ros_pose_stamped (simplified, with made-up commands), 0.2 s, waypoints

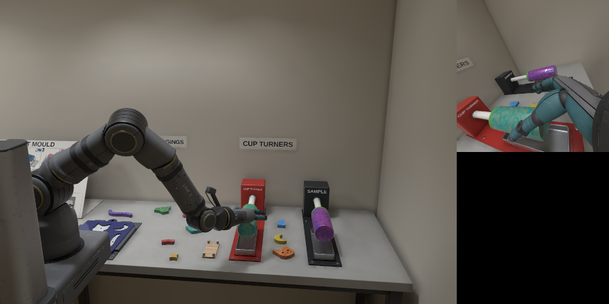R 344 -470 122, 93 -2 -38, -2 -100 0, 81, tips 12 -10 103, 18 89 104, 4 90 105. Base. Camera -773 -552 613, 96 12 -25, 12 -99 -1
pose: {position: {x: 0.3442, y: -0.4702, z: 0.1222}, orientation: {x: 0.830, y: -0.008, z: 0.558, w: 0.004}}
gripper: {position: 0.0806}
thumb: {thumb_x: 0.0123, thumb_y: -0.0104, thumb_z: 0.1032}
index: {index_x: 0.0176, index_y: 0.0892, index_z: 0.1042}
middle: {middle_x: 0.0037, middle_y: 0.0896, middle_z: 0.1053}
base: {forward: 0.0000, left: 0.0000, turn_left: 0.000}

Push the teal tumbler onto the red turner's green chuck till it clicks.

pose: {position: {x: 0.3219, y: -0.4692, z: 0.1554}, orientation: {x: 0.830, y: -0.007, z: 0.558, w: 0.004}}
thumb: {thumb_x: 0.0124, thumb_y: -0.0104, thumb_z: 0.1035}
index: {index_x: 0.0176, index_y: 0.0886, index_z: 0.1047}
middle: {middle_x: 0.0037, middle_y: 0.0890, middle_z: 0.1052}
base: {forward: 0.0001, left: 0.0005, turn_left: 0.000}
